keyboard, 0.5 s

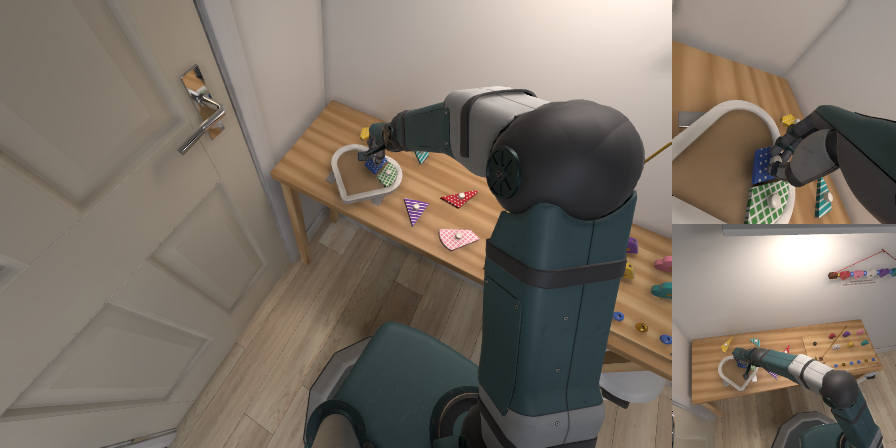R 106 636 531, 2 100 0, -17 0 99, 7, tips 15 34 124, 24 55 126, 7 57 126. Camera 689, 0 89 46, 100 0 0

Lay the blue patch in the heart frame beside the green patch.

> d1 f14 w1 i2 e3 j3 x7
